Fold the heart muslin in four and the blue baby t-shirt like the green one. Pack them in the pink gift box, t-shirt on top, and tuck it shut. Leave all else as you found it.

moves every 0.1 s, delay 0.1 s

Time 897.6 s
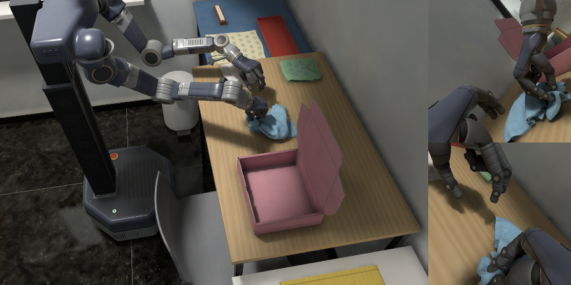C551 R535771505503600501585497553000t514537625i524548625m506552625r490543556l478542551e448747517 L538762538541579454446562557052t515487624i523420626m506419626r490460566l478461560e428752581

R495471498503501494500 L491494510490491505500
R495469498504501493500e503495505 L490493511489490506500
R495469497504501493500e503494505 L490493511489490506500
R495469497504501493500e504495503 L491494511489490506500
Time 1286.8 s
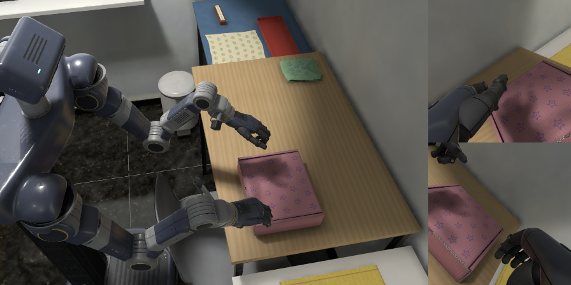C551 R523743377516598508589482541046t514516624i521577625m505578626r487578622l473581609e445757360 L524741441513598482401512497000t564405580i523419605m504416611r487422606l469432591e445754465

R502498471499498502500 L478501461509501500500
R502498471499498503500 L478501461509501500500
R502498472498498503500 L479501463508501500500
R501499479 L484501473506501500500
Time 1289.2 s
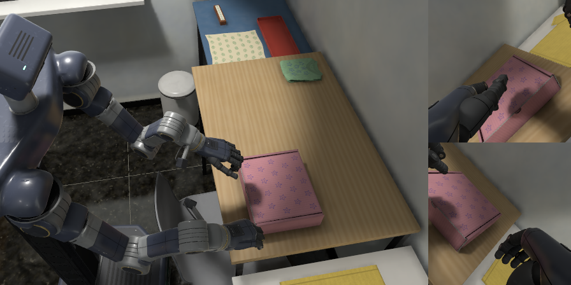C551 R513742363511599506589487544046t514516624i521577625m505578626r487578622l473581609e438753358 L500742421512599500401512501000t564405580i523419605m504416611r487422606l469432591e434754460

B443525496
B441526496
B440527496
B440527496
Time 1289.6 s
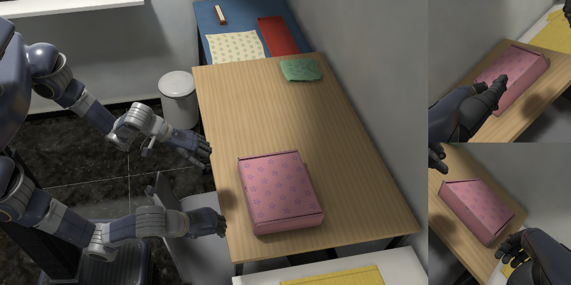C551 R488742371511599506589487543046t514516624i521577625m504578626r487578622l473581609e413753367 L475742430512599500401512502000t564405580i523419605m504416611r487422606l469432591e410754469

B443525496
B447523497
B453521497
B460518497
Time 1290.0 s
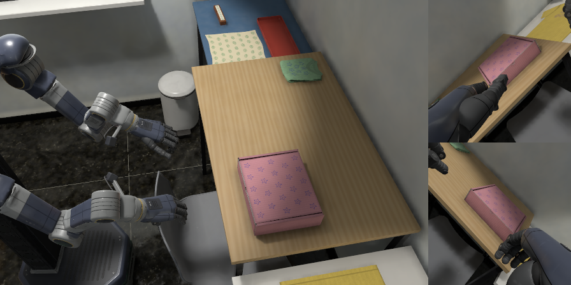C551 R461741381512599505590487542046t514516624i521577625m504578626r487578622l473581609e387753377 L449742440512599499401513504000t564405580i523419605m504416611r487422606l469432591e385754479

B469514498
B478510499
B488505499
hold
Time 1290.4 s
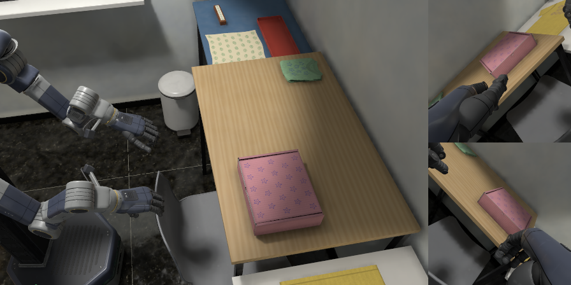C551 R446742386512599505590487541046t514516624i521577625m504578626r487578622l473581609e373753383 L435742445513599499401513504000t564405580i523419605m504416611r487422606l469432591e371754485

hold
hold
hold
hold
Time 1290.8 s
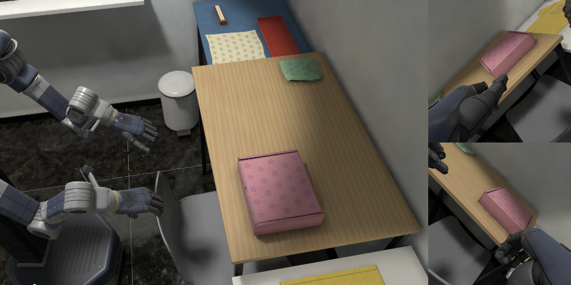C551 R447742386511599505590488541046t514516624i521577625m504578626r487578622l473581609e372753383 L435742445512599499401512504000t564405580i523419605m504416611r487422606l469432591e370754485

hold
hold
hold
hold
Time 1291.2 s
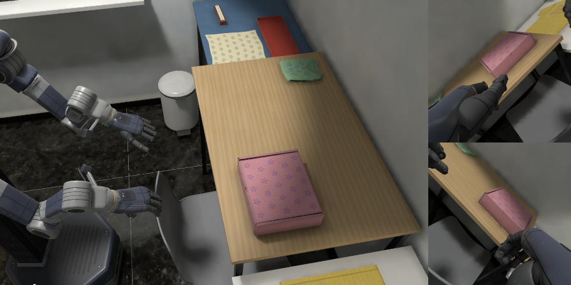C551 R446742386511599505590487541046t514516624i521577625m504578626r487578622l473581609e371753383 L434742445512599499401512504000t564405580i523419605m504416611r487422606l469432591e370754485

Lt506507505i500498506m500500501
Lt512532522i499491516m500495506r500497504l500498502
Lt499563538i498481519m500488511r500488511l501491510
Lt463585540i498479512m500482512r500480514l502476513
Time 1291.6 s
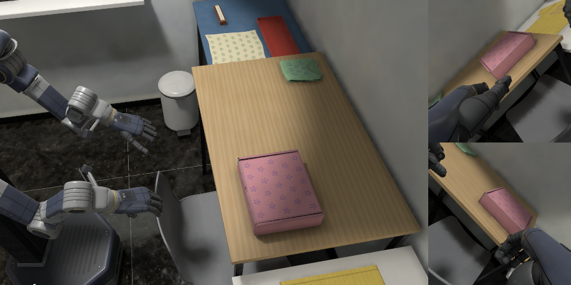C551 R446742386511599505590487541046t514516624i521577625m504578626r487578622l473581609e371753383 L434742445512599499401512504000t571414586i523415613m504414613r487421607l469431592e370754485

Lt442577523i499490504m500488507r500477510l503469507
Lt452548506i499497501m500493503r501487504l503478501
Lt476522497i500498500m500496501l502491499
Lt491508497r500497500
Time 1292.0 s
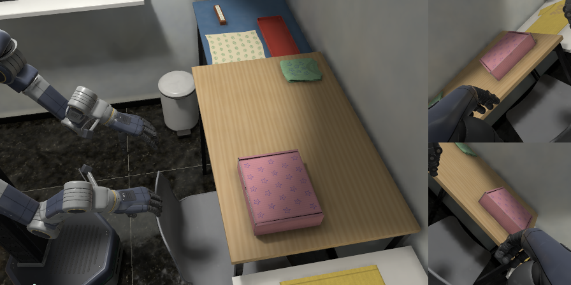C551 R446742386511599505590487541046t514516624i521577625m505578626r487578622l473581609e371753383 L434742445512599499401512504093t524505625i521396625m504397625r487396621l471399603e370754485

Ll501499500
Lt498501500l500498499
hold
hold
hold
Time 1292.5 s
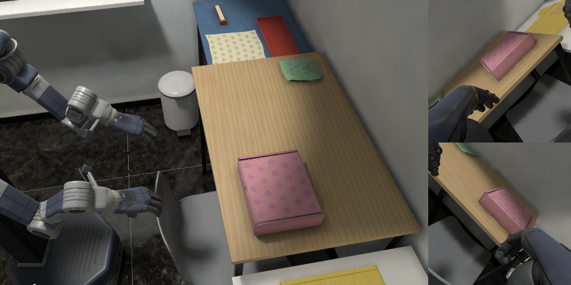C551 R446742386511599505590487541046t514516624i521577625m504578626r487578622l473581609e371753383 L434742445512599499401512504096t515512623i521394624m504394625r487393621l472396602e370754485

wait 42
R499501501t501501500m500499500r500499500 L499501501t500498501i500502501m500501500r500502500
R500509501t501504500i500499500l500498500 L500509501t500486501i500513501m500509500r500510500l500507504
R502519501t501510499i499496500m500497499r500499500 L502519502t500484501i500516501m500512500r500513500l500509505
R503529501t500504499i500499500m500499499 L503529502t500488501i500512500m500512500r500513500l501509504
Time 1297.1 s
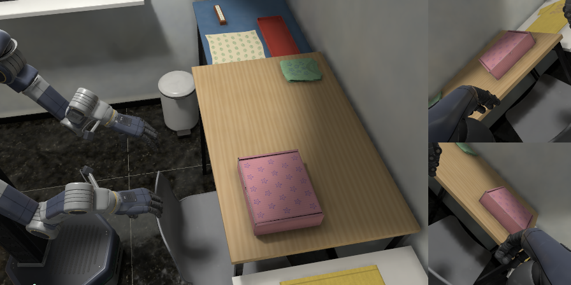C551 R446745386511599505590487541044t515518624i521577625m505577625r487577622l473580609e370754383 L435745445512599499401512504090t515506624i521403626m504399625r487400621l472399604e369755486

R504535502t500498500m499500500 L504536503i500511500m500512500r500513500l501510504
R505538502 L504538503i500512500m500512500r500513500l500508502
R505538502 L505538503t500499498i500512500m500512500r500513500l500513502
R505538502 L505538503t500494499i500505500m500511500r500505500l500511500
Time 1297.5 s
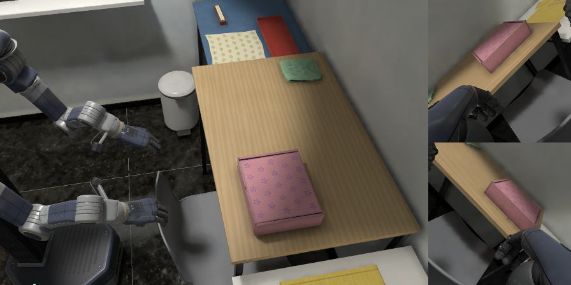C551 R449760387511599505590488541042t515519624i521576625m504576625r488577622l473579609e363759384 L437760446512599499401512504065t515496625i521419625m504415625r487417621l472412609e360760489

R505538501 L505538502t500491500i500503500m500505500r500505500l500504500
R505537501 L505538502t500490500m500504500l500502500
R505537501 L505538503t500497500i500504500l500501500
R505538502 L504538503t501485498i500510499m500506499
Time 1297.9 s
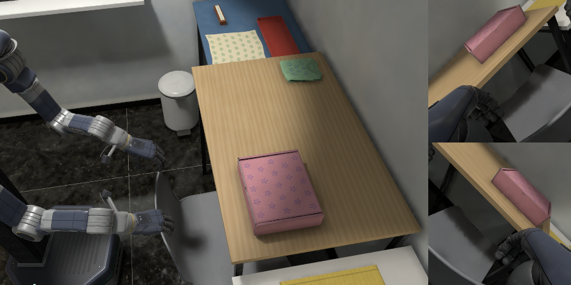C551 R451777387511599506590488541043t515518624i521576625m504576625r488577622l473579609e356762385 L440777447512599500401512504048t515487625i521423625m504423625r487423621l472420609e351764491

R505538502 L504538502t500499500i500501500m500501500
R504538502 L504538501t500498500i500497500m500499500
R504537502 L504538501
R504537502 L504538500
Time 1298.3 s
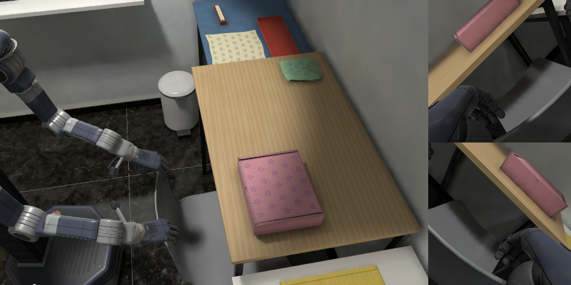C551 R454794388511599505590488541043t515518624i521576625m504576625r488577622l473579609e352763386 L442794448512599499401512504042t515482624i521425625m504425625r487423621l473421609e346765492

R503536502 L504536500
R502527502 L502527500
R501517501 L501516500
R500507501 L500507500
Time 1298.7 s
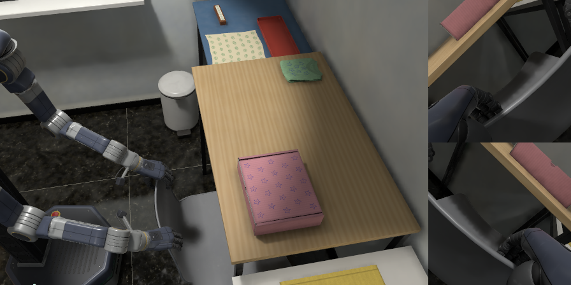C551 R455808388511599505590488541043t515518624i521576625m504576625r488577622l473579609e351764386 L443808448512599499401512504043t515482625i521424625m504424625r487423621l473421609e345766492

hold
hold
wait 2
R499499500t500504500i500496500m500495500r500495500l500495500 Lt500495500i500505500m500505500r500505500l500505500
hold
